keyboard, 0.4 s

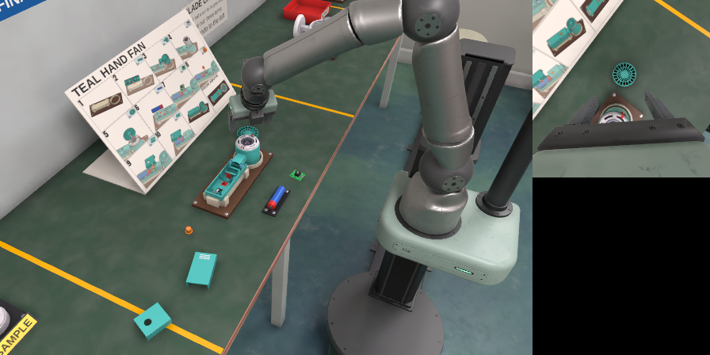R -43 689 927, -12 90 41, 96 0 29, 85. Base. Camera 775, 0 69 72, 100 0 0

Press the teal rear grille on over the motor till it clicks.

> d1 f25 w36 i1 q15
